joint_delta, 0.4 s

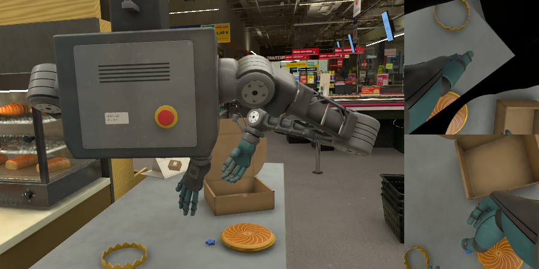R joints 26 60 -40 119 85 -79 73, 364 -166 1008, -59 62 -52, 62 -7 -78, 31, tips 15 24 125, 21 70 126, 4 70 125, -12 70 122. L joints 61 -6 -103 119 41 -115 -94, 255 -98 1006, 80 -28 -53, 34 -53 78, 29, tips 56 -104 74, 27 -143 97, 4 -153 102, -18 -142 101. Torso joints 454. Base. Camera -770 -197 1344, 98 9 -17, 9 -100 -4

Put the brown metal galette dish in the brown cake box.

R498503500502500501500501t500500500i500500500 L499498500500501499501500t500500500i500500500m500500500r500497496 B495501471
